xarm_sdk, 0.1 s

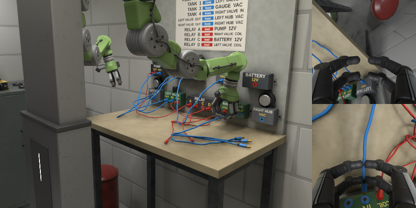R 567 -189 56, 0 20 -98, 1 98 20, 0, tips 18 -8 130, 18 8 131, -18 8 129, -18 -9 129. L 489 469 133, 22 -19 -96, 65 76 0, 14, tips 19 15 130, 18 -15 130, -18 -15 130, -18 15 130. Base. Camera -517 -888 395, 68 70 -21, 72 -70 0
right.set_servo_cartesian([567.3, -189.0, 55.8, 168.5, -0.3, 179.6])
right.set_gripper_position(0)
right.move_thumb(18.3, -8.0, 130.3)
right.move_index(18.4, 7.6, 130.9)
right.move_middle(-18.4, 8.3, 129.4)
right.move_ring(-18.4, -9.2, 129.3)
left.set_servo_cartesian([489.4, 468.5, 133.4, -179.9, 17.0, 139.6])
left.set_gripper_position(97)
left.move_thumb(18.8, 14.9, 130.5)
left.move_index(18.4, -15.5, 130.5)
left.move_middle(-18.4, -14.7, 130.4)
left.move_ring(-18.4, 15.3, 130.5)
base.move(0.0, 0.0, 0.0)

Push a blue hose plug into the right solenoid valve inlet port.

right.set_servo_cartesian([566.9, -189.3, 55.1, 168.3, -0.1, 179.6])
right.move_thumb(18.3, 1.5, 124.3)
right.move_index(18.4, -7.9, 120.9)
right.move_middle(-18.4, -4.7, 121.9)
right.move_ring(-18.4, 4.3, 121.8)
left.set_servo_cartesian([489.0, 468.5, 133.5, -180.0, 17.1, 139.7])
left.set_gripper_position(96)
left.move_thumb(18.8, 14.8, 130.5)
left.move_index(18.4, -15.4, 130.5)
left.move_middle(-18.4, -15.0, 130.6)
left.move_ring(-18.4, 15.1, 130.3)
base.move(-0.1, 0.0, 0.0)
